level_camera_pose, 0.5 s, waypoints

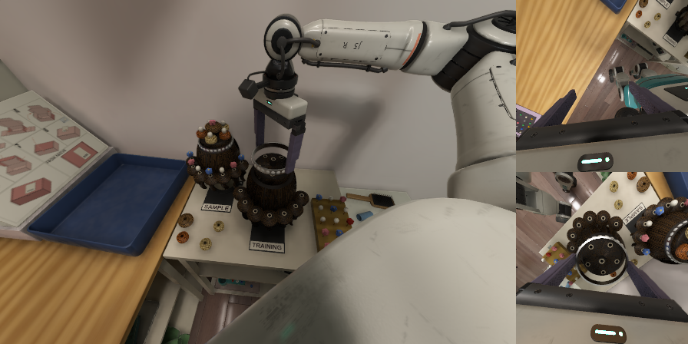R 44 309 377, 0 100 0, -57 0 82, 122. L -333 89 -140, 0 100 0, 83 0 56, 128. Base. Head -34 45. Camera 600, 0 71 71, 100 0 0
R511577344500600500443500582122 L417522215500600500583500556128 B500500500 E500500

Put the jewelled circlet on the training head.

R511588344500600500443500582116
